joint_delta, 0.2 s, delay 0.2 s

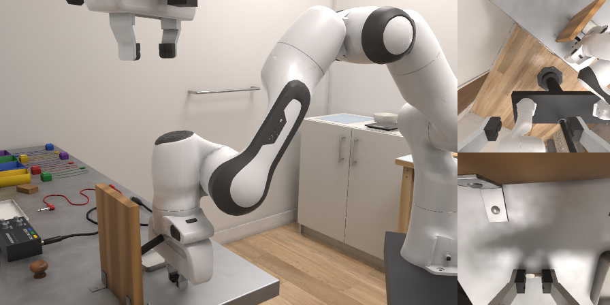R joints 40 38 -2 104 1 38 -13, 566 45 14, 0 0 -100, 78 -63 0, 19. L joints 3 -24 5 117 2 87 7, 481 293 449, 0 0 -100, 0 -100 0, 80. Camera 243 760 452, 29 -93 -23, -96 -29 0

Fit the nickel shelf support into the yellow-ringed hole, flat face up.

R471475527524476504383494
